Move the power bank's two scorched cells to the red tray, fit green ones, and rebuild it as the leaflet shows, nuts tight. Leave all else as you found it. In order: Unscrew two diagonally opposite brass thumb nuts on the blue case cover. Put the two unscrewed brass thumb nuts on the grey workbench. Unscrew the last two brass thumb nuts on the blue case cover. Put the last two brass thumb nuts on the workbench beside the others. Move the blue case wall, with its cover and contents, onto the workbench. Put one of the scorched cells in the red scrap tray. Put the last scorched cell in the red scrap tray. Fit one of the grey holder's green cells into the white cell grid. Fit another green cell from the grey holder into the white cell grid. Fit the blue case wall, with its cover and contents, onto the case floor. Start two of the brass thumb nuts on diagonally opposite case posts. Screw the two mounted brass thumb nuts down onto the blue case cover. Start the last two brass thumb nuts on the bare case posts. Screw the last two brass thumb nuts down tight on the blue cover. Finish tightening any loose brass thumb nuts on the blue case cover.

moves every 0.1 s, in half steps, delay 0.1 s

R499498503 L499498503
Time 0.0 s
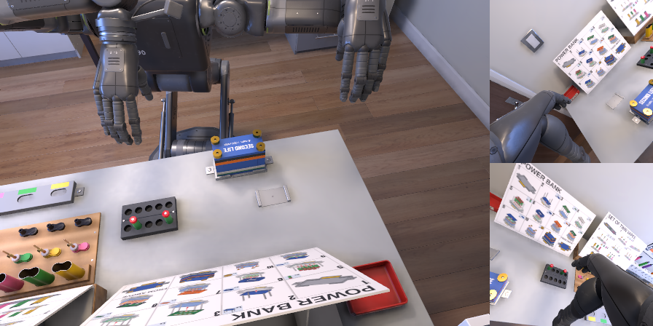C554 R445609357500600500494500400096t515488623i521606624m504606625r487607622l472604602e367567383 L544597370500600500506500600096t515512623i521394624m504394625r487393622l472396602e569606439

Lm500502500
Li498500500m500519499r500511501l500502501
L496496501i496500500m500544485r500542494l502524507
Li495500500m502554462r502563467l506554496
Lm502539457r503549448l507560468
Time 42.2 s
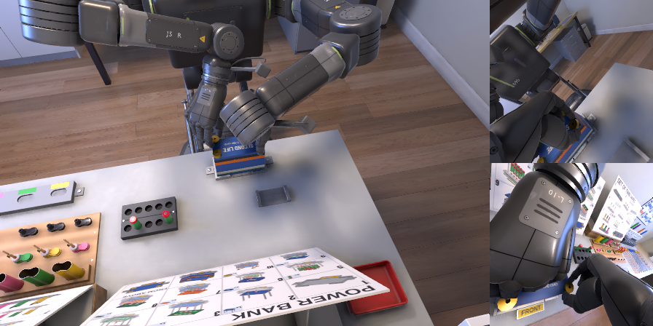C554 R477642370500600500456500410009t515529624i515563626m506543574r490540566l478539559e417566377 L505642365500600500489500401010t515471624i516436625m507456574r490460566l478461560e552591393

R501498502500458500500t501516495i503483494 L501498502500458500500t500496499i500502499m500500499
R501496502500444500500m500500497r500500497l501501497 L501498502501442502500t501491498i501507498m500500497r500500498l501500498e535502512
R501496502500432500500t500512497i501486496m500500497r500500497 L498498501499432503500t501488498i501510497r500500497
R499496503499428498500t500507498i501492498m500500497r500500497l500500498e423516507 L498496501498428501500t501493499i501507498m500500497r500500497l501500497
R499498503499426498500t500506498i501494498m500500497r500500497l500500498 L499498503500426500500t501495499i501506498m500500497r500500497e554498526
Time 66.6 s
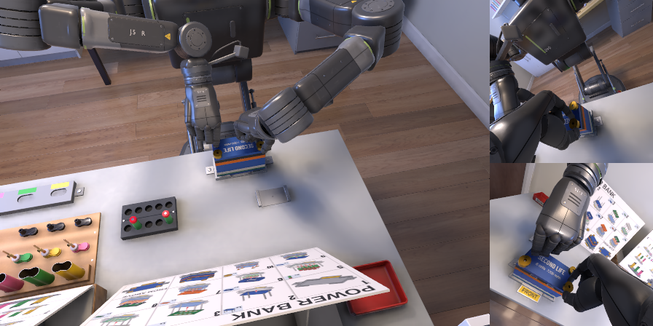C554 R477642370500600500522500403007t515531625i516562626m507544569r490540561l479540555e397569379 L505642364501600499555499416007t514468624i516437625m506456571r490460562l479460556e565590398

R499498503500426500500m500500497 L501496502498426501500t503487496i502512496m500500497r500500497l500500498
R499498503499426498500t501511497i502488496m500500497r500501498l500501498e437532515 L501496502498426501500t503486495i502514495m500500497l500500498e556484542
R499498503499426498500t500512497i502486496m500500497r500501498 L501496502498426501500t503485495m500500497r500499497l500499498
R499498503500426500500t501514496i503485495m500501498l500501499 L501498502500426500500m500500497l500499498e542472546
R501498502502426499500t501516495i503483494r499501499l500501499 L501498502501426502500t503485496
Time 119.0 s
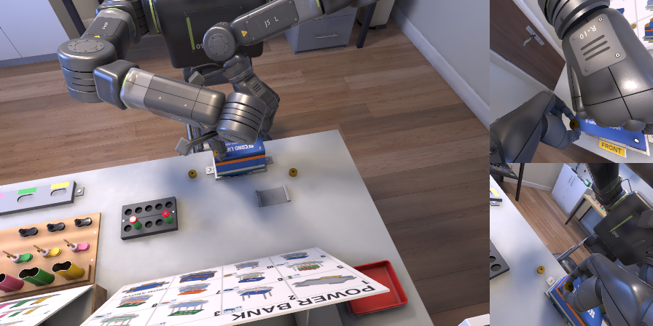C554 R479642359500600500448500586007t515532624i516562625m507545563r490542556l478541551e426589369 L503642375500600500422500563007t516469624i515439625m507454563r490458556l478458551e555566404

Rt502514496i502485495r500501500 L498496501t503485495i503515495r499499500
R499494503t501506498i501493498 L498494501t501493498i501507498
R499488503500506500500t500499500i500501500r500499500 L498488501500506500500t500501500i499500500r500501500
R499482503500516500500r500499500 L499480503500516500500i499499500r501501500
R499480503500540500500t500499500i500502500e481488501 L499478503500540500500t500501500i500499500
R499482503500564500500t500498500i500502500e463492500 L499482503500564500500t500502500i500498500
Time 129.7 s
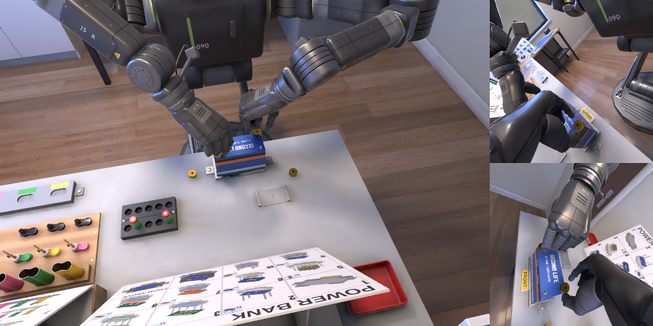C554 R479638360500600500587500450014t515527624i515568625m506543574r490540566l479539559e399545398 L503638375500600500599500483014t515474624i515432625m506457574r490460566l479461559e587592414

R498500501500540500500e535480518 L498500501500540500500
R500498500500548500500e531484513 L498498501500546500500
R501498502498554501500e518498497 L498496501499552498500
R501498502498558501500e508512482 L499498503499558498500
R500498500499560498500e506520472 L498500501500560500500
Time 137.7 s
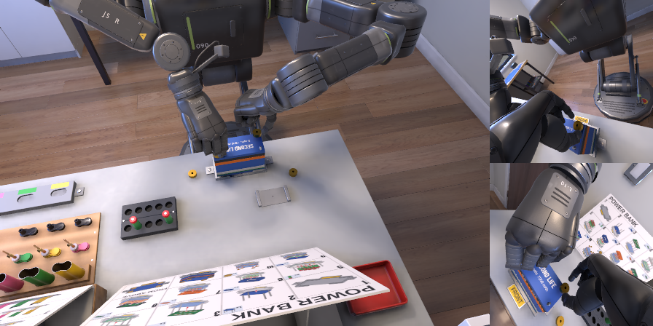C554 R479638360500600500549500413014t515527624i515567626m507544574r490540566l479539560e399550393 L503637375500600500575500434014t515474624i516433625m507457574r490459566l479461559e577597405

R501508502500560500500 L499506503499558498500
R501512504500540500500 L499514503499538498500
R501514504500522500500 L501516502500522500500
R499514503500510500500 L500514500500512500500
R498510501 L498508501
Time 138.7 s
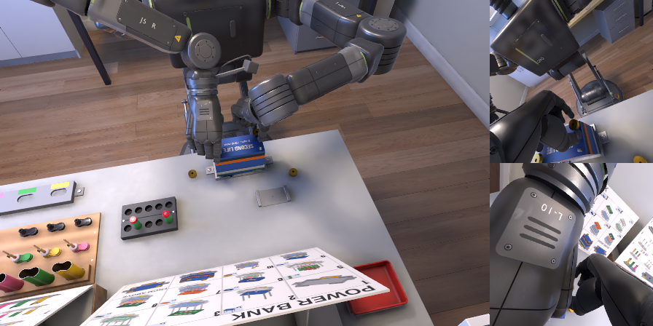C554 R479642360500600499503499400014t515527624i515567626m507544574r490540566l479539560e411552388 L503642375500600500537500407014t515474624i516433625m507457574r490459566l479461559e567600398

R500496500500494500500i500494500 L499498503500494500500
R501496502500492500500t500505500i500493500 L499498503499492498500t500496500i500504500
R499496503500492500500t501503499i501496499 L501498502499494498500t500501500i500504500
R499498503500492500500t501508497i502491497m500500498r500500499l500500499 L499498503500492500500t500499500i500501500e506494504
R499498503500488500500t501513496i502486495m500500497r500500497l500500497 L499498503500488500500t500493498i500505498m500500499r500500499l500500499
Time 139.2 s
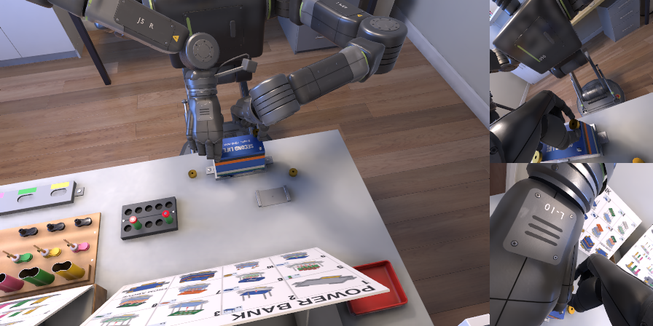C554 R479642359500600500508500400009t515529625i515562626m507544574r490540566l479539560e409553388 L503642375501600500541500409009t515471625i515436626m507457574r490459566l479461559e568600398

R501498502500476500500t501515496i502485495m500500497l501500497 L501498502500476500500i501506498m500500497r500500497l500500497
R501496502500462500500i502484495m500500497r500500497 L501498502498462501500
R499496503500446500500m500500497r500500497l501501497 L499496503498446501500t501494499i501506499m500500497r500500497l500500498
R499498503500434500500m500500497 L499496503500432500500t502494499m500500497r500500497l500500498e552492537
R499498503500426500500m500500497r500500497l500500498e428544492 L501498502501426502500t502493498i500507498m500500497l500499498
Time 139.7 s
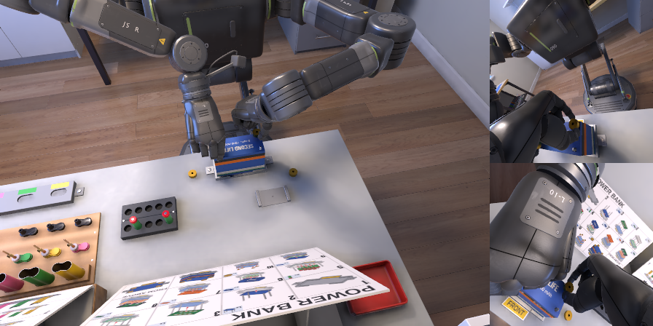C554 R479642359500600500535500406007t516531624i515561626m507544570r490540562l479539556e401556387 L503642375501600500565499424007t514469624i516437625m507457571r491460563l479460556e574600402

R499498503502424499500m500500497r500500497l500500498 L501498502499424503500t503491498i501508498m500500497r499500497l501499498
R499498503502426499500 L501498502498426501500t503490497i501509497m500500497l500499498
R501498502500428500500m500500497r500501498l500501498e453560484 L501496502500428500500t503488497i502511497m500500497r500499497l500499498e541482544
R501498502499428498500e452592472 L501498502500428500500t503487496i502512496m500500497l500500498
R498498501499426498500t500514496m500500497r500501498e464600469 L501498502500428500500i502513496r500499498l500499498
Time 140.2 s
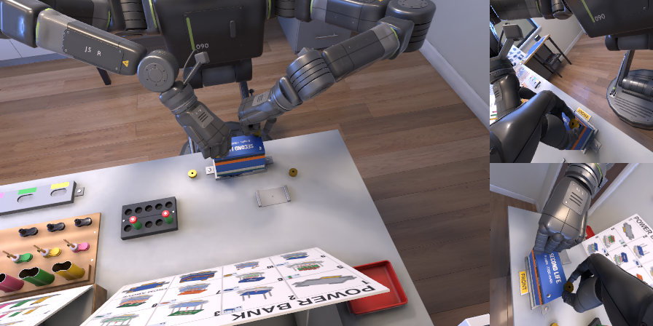C554 R479642360499600500585501447007t516531624i515561626m507544566r490540558l479540553e385567385 L503642375501600500598500481006t514468624i516438625m507456566r490459559l478459553e587596413

R498498501500424500500 L499498503498426501500t503489497i501511496m500499498
R498498501498424501500m500501499r500501499l500501499 L501498502498424501500t503490497i501510497r499499499
R499498503500424500500 L501496502500424500500t502495499i500505499
R499498503500422500500e532546472 L499498503500424500500r500499500e497450519
R498500501500422500500r499502499 L499498503500424500500t501494499i501507498m500500501
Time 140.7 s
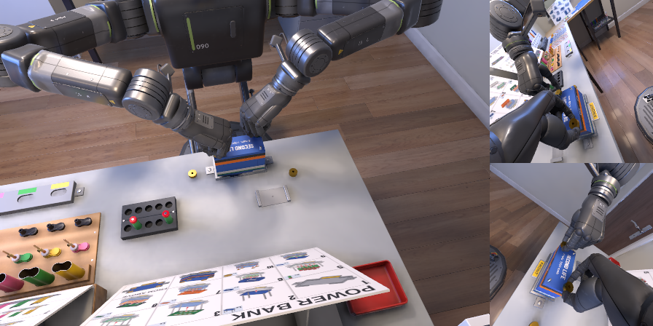C554 R479642360500600500599500512007t516531624i515561626m507545563r490541557l478541551e382588378 L503642375501600500589500546007t515468624i516437625m507455563r490458556l478458551e592587422

R500498500498422501500 L499498503500422500500t501495499i501506498l501501501
R500500500500422500500e560520474 L500498500500422500500t501494499i501507498
R500498500500422500500 L498498501498422501500t501493498i501509497
R498498501498422501500 L499498503498422501500t501491497i501510497m500500499l500500499e452466466
R498500501498422501500 L499498503500422500500t501489497i502511497
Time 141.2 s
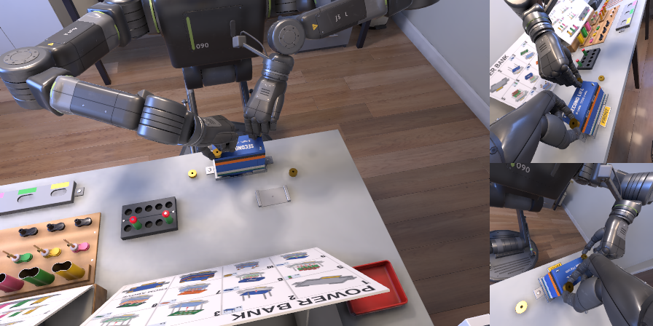C554 R479642360500600500568499573007t516531624i515561626m507545563r490543556l478541551e395595371 L503642375500600500539500592007t516468624i515437625m507456564r490457557l479459552e587577420

R500498500498424501500e574500485 L499498503500422500500t501488496i502513496r500499499l500499499
R501498502499424503500e574488492 L498498501500424500500
R501498502499424503500 L498498501500422500500
R501498502498424501500e568494497 L499498503500424500500e424476462
R499498503500430500500e556490501 L499498503500430500500
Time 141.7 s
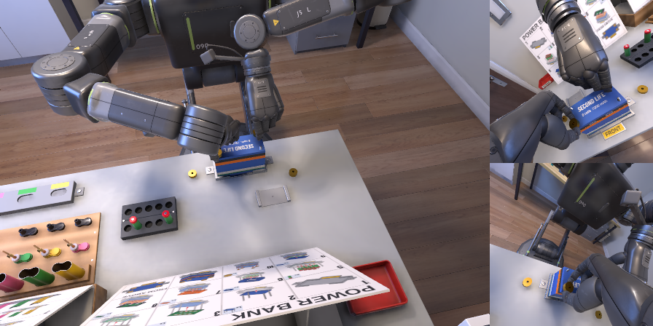C554 R479642360500600500505500600007t515531624i515561626m507545563r490543556l478541551e414595367 L503642375500600500470500595006t516468624i515438625m507456563r490457556l478458551e570569410

R499498503498444501500e546478503 L499496503499444498500t500490497i502511496
R501498502499464503500 L499498503502464499500t500489497i502512496
R501498502498484501500 L501498502500484500500t500493498i501508498
L501498502t500496499i501505499
Rt499514496i503484494 Lm499500501r500501501l500501501
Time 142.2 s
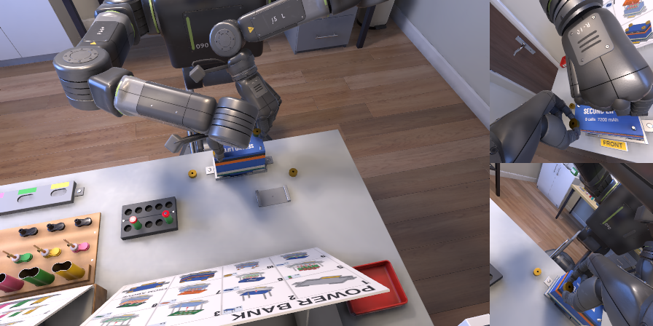C554 R479642360500600500463500593007t516531624i515561626m507545563r490543556l478541551e423593368 L503642375500600500433500574007t516468624i515438625m507456563r490457556l478458551e559567405

hold
R500496500t500519493i504479491 Lt500492498i501509498m500500501
R500494500t501522492i504477490 L499494503t500491498i501509497
R501492502e501492502 L499492503i501510497m500499499r499499499
R499490503t503521492e503490501 L501492502t500491498l501499499
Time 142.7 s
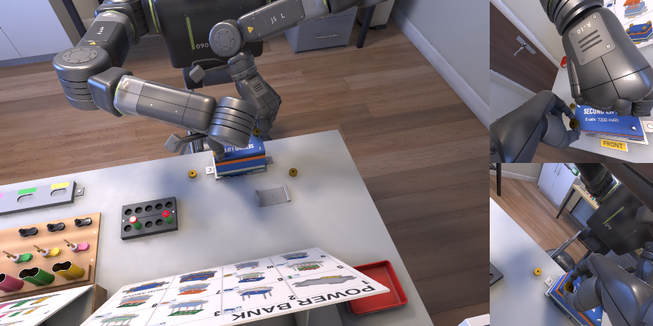C554 R479642359500600500463500593007t514531624i517561626m507545563r490543556l478541551e423593368 L503641375500600499433500575007t515468624i516438625m507456564r490458557l478459552e559566405

R499492503 L501492502
Rt505521492 Lt501490497
Rt506522493
hold
hold
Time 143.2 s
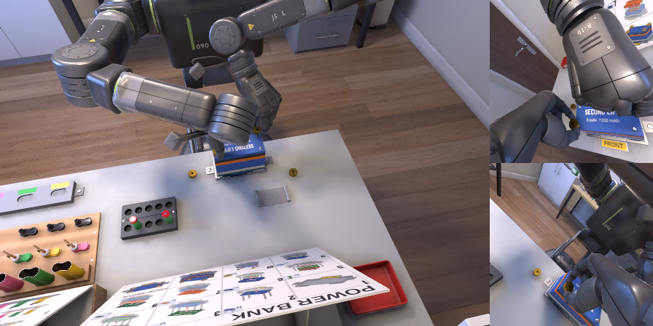C554 R479641360500600500463500593006t513531624i519560626m507545563r490543556l478541551e423591368 L503640375500600499433500575007t515468624i516438625m506455563r489457556l478458551e559566405

hold
hold
hold
Rt505522492
hold
hold
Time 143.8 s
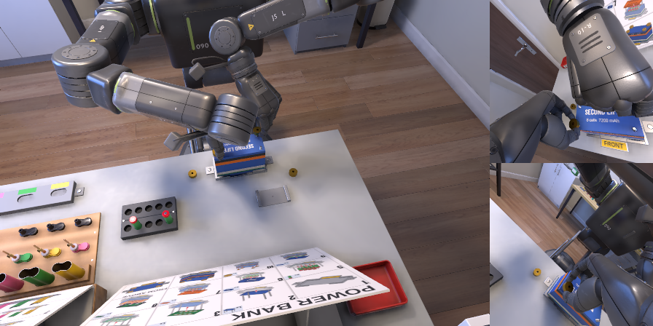C554 R479641360500600500463500593007t515531624i519560626m507545563r490543556l478541551e423591368 L503640375500600499433500575007t515468624i516438625m506455563r489457556l478458551e559566405

R496476500500514500500 L503478501500510500500
R491458495500532500500 L509460501500524500500
R483464490500558500500e452484504 L519464499500548500500
R478484487500582500500e428494503 L530484499500572500500
R474496484500594500500t504522492e411498508 L533496497500584500500t502489497i502510497e609538562
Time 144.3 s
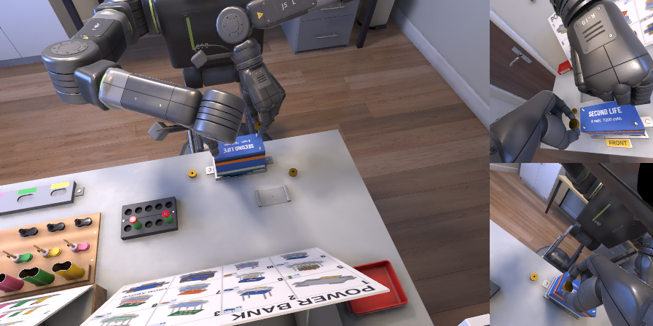C554 R477635358500600500485500599007t516531624i519560626m507545563r490543556l478541551e418589369 L505635374500600500448500585007t515468624i516438625m506455563r489457556l478458551e566565410

R474498483500594500500e405498515 L535498497500586500500t502487496i502513496e606548570
R474496483499594498500e403494522 L533496497500586500500t502485495i502515495e598556573
R472498485499594498500e403494528 L534498499500584500500t502483494i502517494e585560572
R472498485499592498500e408492535 L533500497498584501500t503481494i503519493e565554566
R474500484499588498500e416490538 L532504498498580501500t503479493i504521492
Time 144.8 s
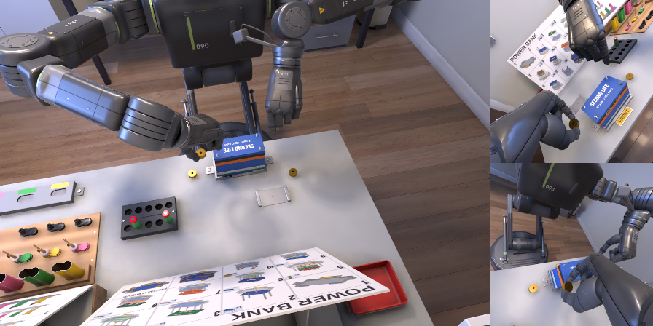C554 R471635353499600500565501576007t518531624i518560626m507545563r490543556l478541551e393587373 L514635373500600501522499598007t515468624i515438625m506455563r489457556l478458551e592577428

R474508484500588500500e427488538 L531512496500580500500
R477514486500586500500e437486541 L531522496500578500500
R477532486499582498500e447486539 L526546496500566500500e519568503
R480554487499574498500e463486530 L519572499498546501500
R486582493500552500500e481502512 L512592502500528500500
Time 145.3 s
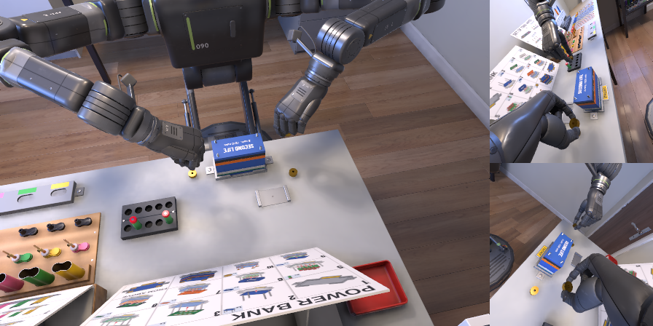C554 R465639349499600500600501507007t518531624i518560626m507545563r490543556l478541551e374584383 L522640372500600500579500561006t515467624i517438625m506455563r489457556l478458551e601591436

R495594498e495522493 L504588500
R498586501e504530488 L501570502t503483494i502518493
R498564501500500500500e506528487 L499548503t502489497i500512496m500500499r500500499
R499538503e505518491 L499528503t502491498i500511497
R498528505e502514495 L499522503i500509497
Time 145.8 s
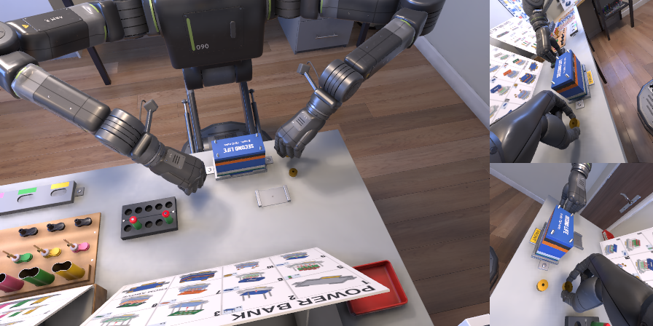C554 R463660348500600500599500484007t518531624i518560626m507545563r490543556l478541551e373588383 L523661372500600500586500551006t515468624i517438625m506455563r489457556l478458551e602601434

R501514502497500499500e503506497 L499512503
Re505504496 L499506503
hold
hold
Lt501489497i502510497m500500501
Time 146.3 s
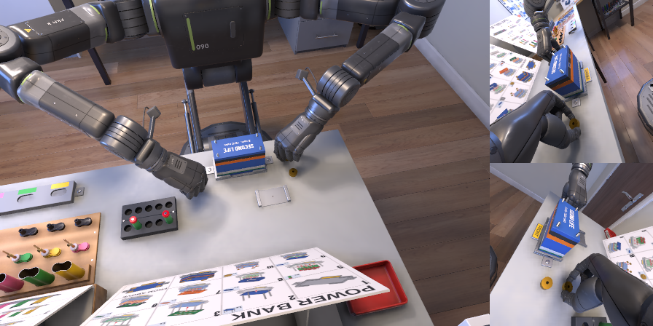C554 R463664348500600500599500484007t518531624i518560625m507545563r490543556l478541551e373590382 L523664372500600500586500551007t516469624i515438625m506455562r490457556l478458551e602603434

Lt500490497i501509498
Rt502516495i500484494 Lt500493498i501506498
Rt501505499i500495499 Lt500498500i500502500m500500499
R498498501t500499500i501501500 Lt501501500i500500499
Rt499499500i501502500 Lt501502500i500499500
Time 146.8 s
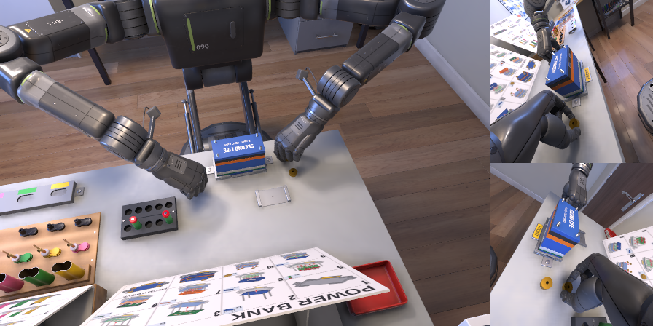C554 R463664348500600500599500484008t519530625i517560625m507545563r490543556l478541551e373590382 L523664372500600500586500551008t516469624i515437625m506455562r490457556l478458551e602603434

Rt499499500 Lt501502500i500498500
Rt499499500i500502500 Lt500503500i500498500
Rt499495499i500507500m500499502r500499502l500499501 Lt500504500i500497500
Rt498489499i499514500m500499505r500498504l500499503
Rt498491500i498515500m499500506r500497505 Lt500503500i500501500
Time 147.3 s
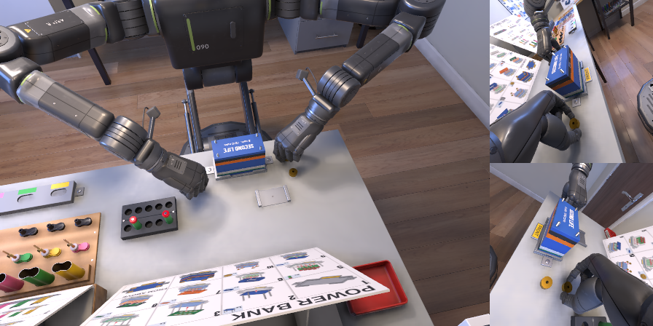C554 R463664348500600500599500484013t518527625i518564625m507545564r490543556l478541551e373590382 L523664372500600500586500551013t516472624i515434625m506455562r490457556l478458551e602603434

Rt498496500i497512499m499500506r500499506l501499505 Lt500501500i500501500
Ri497506499m500500505 Lt500499500
Rt499502500i498498500m500499504r500500504l500500503 L501496502t500499500
R499490503i500495501m500499503l500500502 L501492502
R499470503r500500502 L498478501t500501500m500501503r500501502l500501501
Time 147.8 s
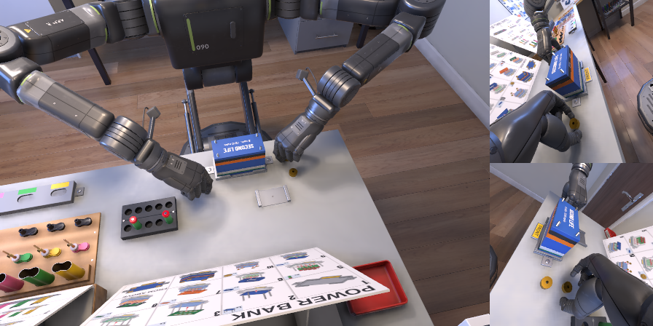C554 R463664348500600500599500484027t515519624i515579625m506544572r490540564l478540557e373590382 L523664372500600500586500551014t516474624i515434625m506455562r490457556l478458551e602603434

R501444502m500500501 L498462501t499501500i500499500m500502507r501504503l501502505
R501416502i500499500l501500501e497468514 L499442503m500501509r500501505l500501504
R501398504500504500500i500499500e497454519 L503428503500498500500i500499500m500500507r500501504l501502504
R513392512498518501500e506436521 L508420503500490500500m500500505r500499505l500501504
R526408522496532501500e517420526 L515426505500482500500m500500502l500501504
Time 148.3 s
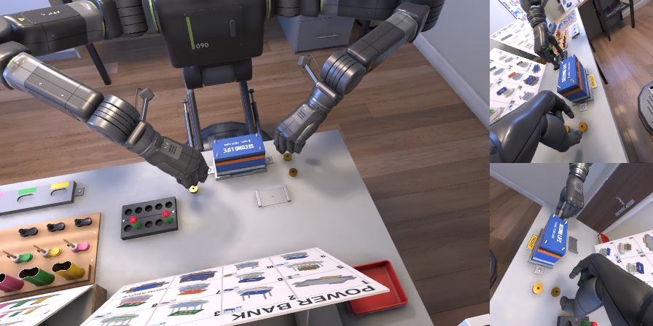C554 R463648348500600499599500483024t515520624i515575626m506543574r490540566l479540559e372583386 L524652372500600500586500552015t515474624i515433625m506457571r490459560l478460555e602598435

R538436526493542503500e539400527 L521434504500476500500m500500502r500500503l500500502
R542472530491548506500 L526450505500474500500r500500502l501500502
R544490534491552506500e577400525 L525456503500474500500
R544494534491556506500e581424515 L525456503500472500500r500501501
R546496533493558505500e584454499 L526456505500470500500m500500501r500501501
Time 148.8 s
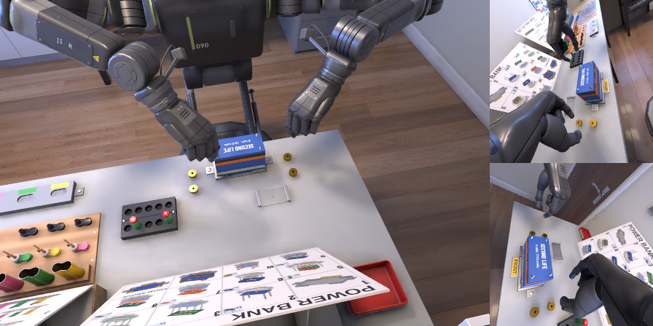C554 R472634354495600494585501448024t515520624i515574626m506543574r490540566l479540559e383558392 L529637373500600500573500568015t515474624i515432625m506457574r490459565l479461560e604593442

R548498533493558505500e588476484 L528456506500468500500
R552498533492562507500e605486477 L532454504500466500500
R559498539493572509500e634486480 L532452504499464498500
R557498540493570509500e633500481 L530456505499466498500
R542498530494552507500e598514482 L522464506500474500500
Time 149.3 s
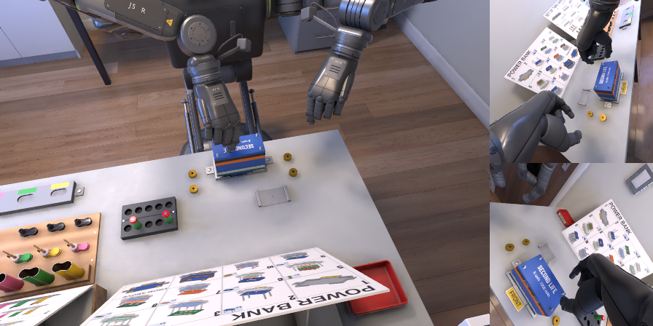C554 R485634363485599493545501410024t515520624i515574626m506543574r490540566l479540559e410551390 L537626374500600500550500587015t515474624i515432625m507457574r490460566l479461560e605589448

R522500517498530505500e554518485 L512478504502484499500
hold
hold
hold
R499498503
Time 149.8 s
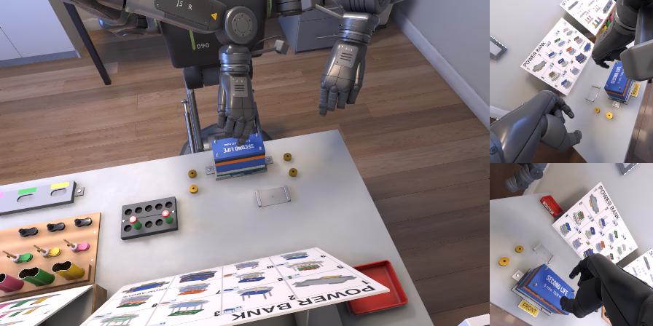C554 R491634367479598495520500402024t515520624i515574626m506543574r490540566l479540559e424553387 L541621374500600500538500593015t515474624i515432625m507457574r490460566l479461560e605587450

Rt500499500i500501500
Rt500493501i501508501m499501509
Rt500482502i502518502m499509530
Rt500474499i505525499m498536546
Rt500476497i504521497m501558538
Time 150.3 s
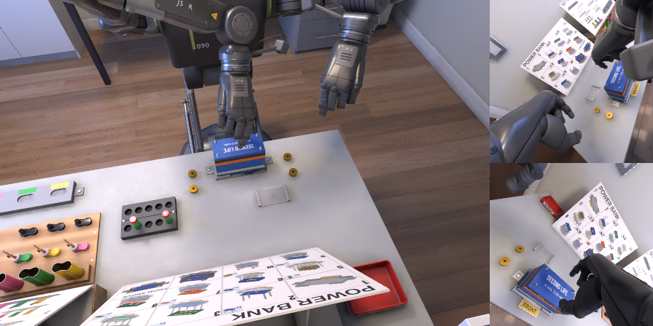C554 R491634367479598495520500402037t515512626i516584627m505544587r490540566l479540559e424553387 L541621374500600500538500593015t515474624i515432625m507457574r490460566l479461560e605588450

Ri503513497m501545518
Ri504506499m501529503
hold
hold
hold
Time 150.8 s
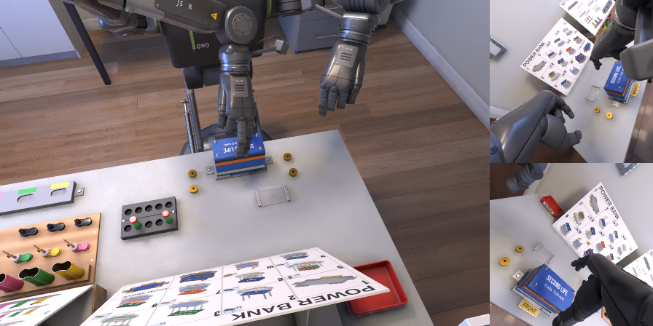C554 R491634367479598495520500402096t515488623i523605625m506605626r490540566l479540559e424553387 L541621374500600500538500593015t515474624i515432625m507457574r490460566l479461560e605588450

hold
R498518501t500508502i500498501m500498500
R498540501t500513502i500492501m500492500
R496554501t500516501i500488500m500489499
R496554501501500497500t500512500i500489500m500489500
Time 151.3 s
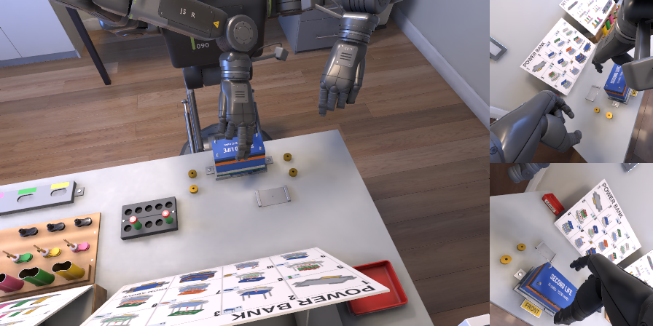C554 R491640367479598495520500402086t515498625i523598626m506601626r490540566l479540559e425555385 L541621374500600500538500593015t515474624i515432625m507457574r490460566l479461560e605588450

R496550501t500503500i500491500m500488500
R498542501t500502500i500496500m500495500e513532480
R498536501i500497500m500495500e507538475
R498530501t500508500i500501500m500499500e507534480
R498518501t500501500i500499500m500498500e506520489
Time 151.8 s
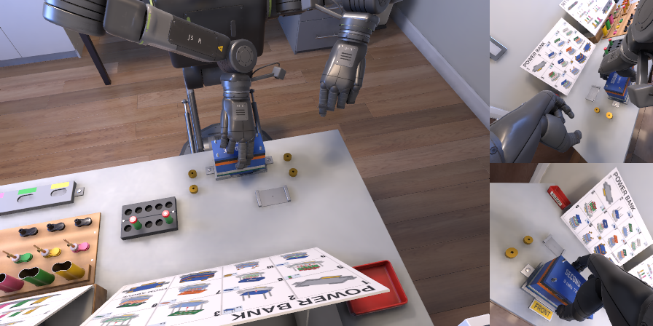C554 R491652367480598496520500402066t515506625i523587626m506588625r490540566l479540559e428563380 L541621374500600500538500593015t515474624i515432625m507457574r490460566l479461560e605587450

Rt500506500i500497500m500496500r500500499
Rt500498500i500499500m500499500r500499500
hold
Rt500497500
hold
R496498501r500501500
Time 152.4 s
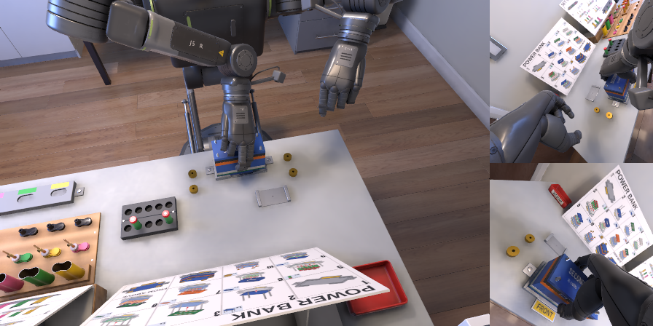C554 R491653367480598496520500402064t515507625i523586626m506586625r490540566l479540559e429565379 L541621374500600500538500593015t515474624i515432625m507457574r490460566l479461560e605587450

hold
hold
R498498501l500499500
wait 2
Rt500504500i500496500m500495500
hold
Rm500495500
